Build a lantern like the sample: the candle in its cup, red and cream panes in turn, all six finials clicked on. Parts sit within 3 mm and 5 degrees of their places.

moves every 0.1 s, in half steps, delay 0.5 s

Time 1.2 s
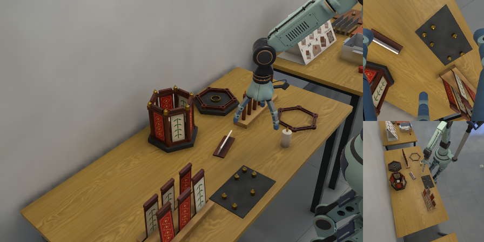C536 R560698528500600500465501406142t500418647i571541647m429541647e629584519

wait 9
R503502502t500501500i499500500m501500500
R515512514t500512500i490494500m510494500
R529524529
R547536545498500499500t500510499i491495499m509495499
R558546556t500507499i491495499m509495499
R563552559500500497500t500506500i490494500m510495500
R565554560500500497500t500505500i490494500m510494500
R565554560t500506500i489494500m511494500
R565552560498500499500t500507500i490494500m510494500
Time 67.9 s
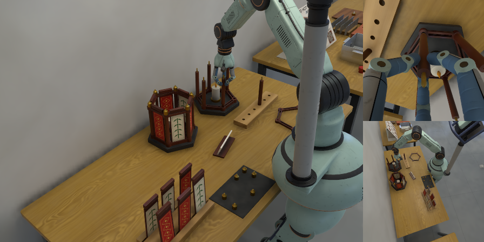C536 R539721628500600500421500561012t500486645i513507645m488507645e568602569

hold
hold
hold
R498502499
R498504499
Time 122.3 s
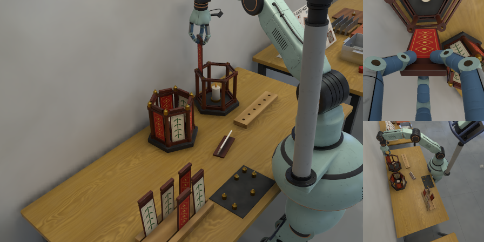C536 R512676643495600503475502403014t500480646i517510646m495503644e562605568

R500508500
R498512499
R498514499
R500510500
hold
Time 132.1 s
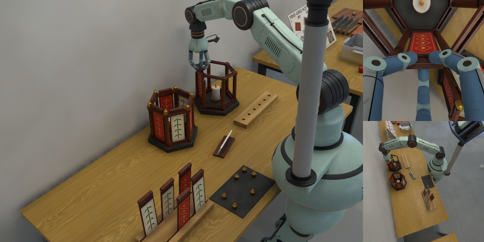C536 R513708643506600499479500402018t500481645i516508646m488507647e555621574

hold
R502500501500500503500
R502500501500500507500
R503502500500500507500
R503502500498500506500
R502500501500500507500
R502500501500500507500
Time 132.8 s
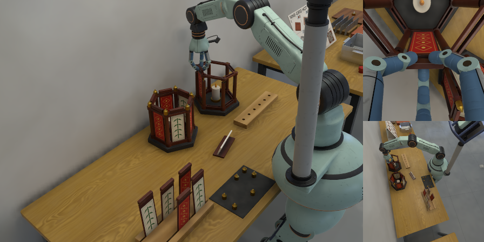C536 R513708643505600500479501402017t500481645i516508646m488507647e556620574

R501498498501498506500
R501500498499498504500
hold
hold
hold
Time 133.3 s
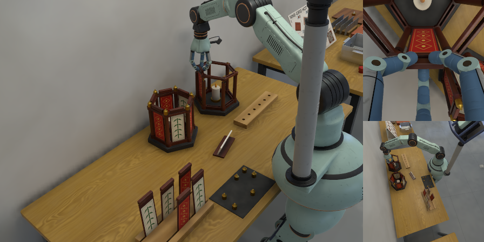C536 R513709643498600499479499402017t500482645i516508645m488507647e558618574

R499498502499502502500
R500498503498502503500
R502498501496500505500
R502500501496500505500
hold
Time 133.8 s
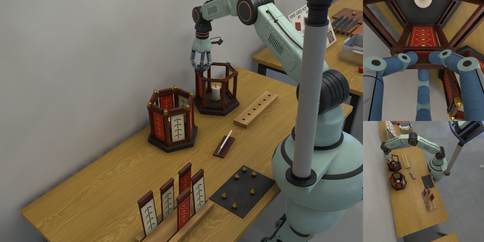C536 R513709643495600499480498402017t500482645i515508645m488507647e559616574

hold
hold
R497500500
R499500502500500503500
R499502502
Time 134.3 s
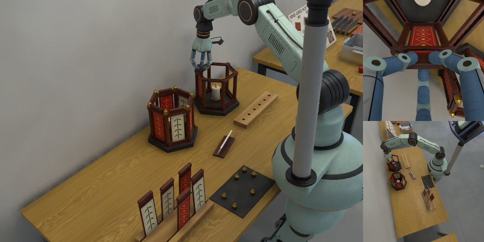C536 R513708644492600497480495402017t500482645i515508645m488507647e560617575

R500504500
R500506500
R500506500
R500506500
R501508498
hold
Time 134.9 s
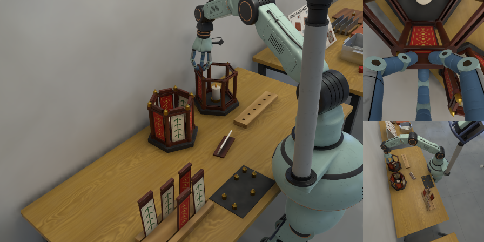C536 R513709644491600497480495402017t500482645i515508645m488507647e560617575

hold
hold
R500506500
R500512500
R500516500
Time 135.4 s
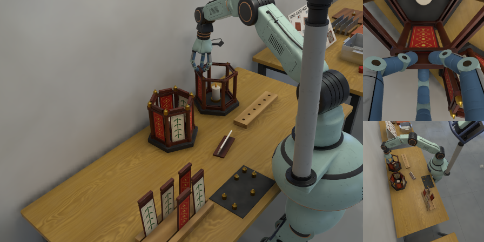C536 R513711644491600496480495402017t500482645i515508645m488507647e560618575

R499514502
R500508500
hold
hold
hold
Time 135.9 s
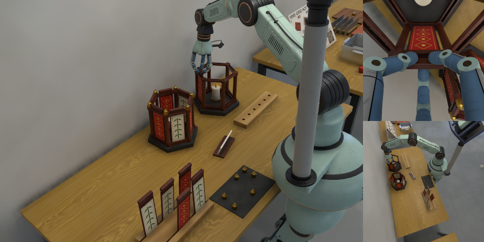C536 R513713644491600496480495402017t500482645i515508645m488507647e560618576

Rt500498501i502502501m509495495
Rt500499501i501501501m503498499
R500496500t500499500i500501500m499501500
R500490500t500498499i501502499m497502500
R500474500t500496499i503503499m496503499
R498458499t500491501i508505501m488507499
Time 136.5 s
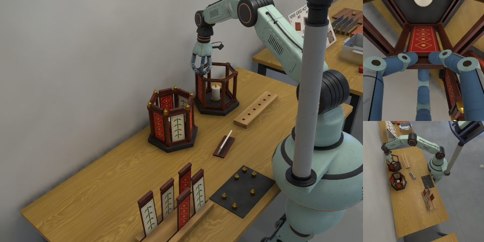C536 R513714644491600497480495402017t500482645i515508645m488507647e560619576

R499450494t500493501i506504501m490506499
R496454482498502499500t500497501i504503501m493504500
R487462453500506497500m498501500
R482472424501512498500t500500501
R477482401500514500500
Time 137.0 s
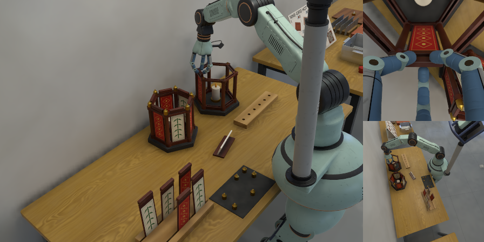C536 R513711644491600496480495402023t500478645i518510645m485509647e560618576

R475488392498516499500
R475492392500516497500
R474494394500516497500
R474496391498516499500
R474498391498514499500
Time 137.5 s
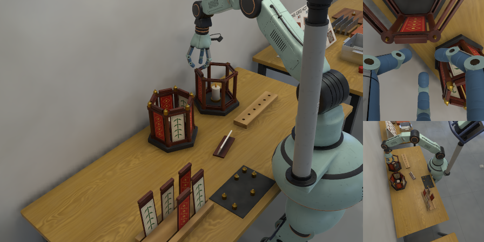C536 R511700634492600497475495403039t500472646i524514646m476514647e560606568

R474500391498514499500
R474500391498516499500
R474500391500516497500
R475502392500516497500
R474504391498516499500
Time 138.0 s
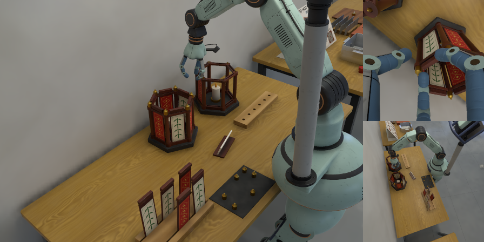C536 R504698605492600499461496408039t500472647i524514646m476514647e560592550

R474504394498516499500
R474504391498516499500
R474504391498516499500
R474504391497516498500
R474504391497514498500
